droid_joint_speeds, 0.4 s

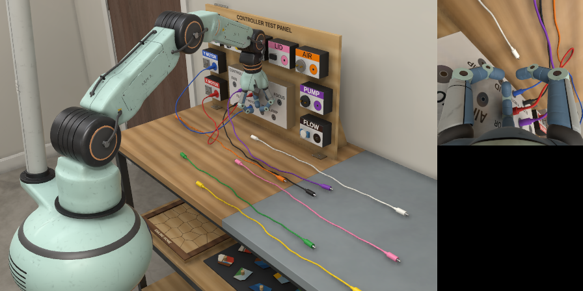R joints -15 54 55 -1 59 -99, 651 184 112, 10 5 -99, -42 91 0, 20, tips 0 -19 133, 17 10 133, -16 2 131. Torso joints 290. Base. Camera -428 -1063 828, 53 72 -45, 79 -62 -7

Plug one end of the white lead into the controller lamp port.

[0.00, 0.09, -0.01, -0.03, -0.05, -0.01, 0.81, 0.000, 0.000, 0.000, 0.000, 0.000, 0.000, -0.002, 0.013, 0.002, 0.000, -0.001, 0.000, 0.001]
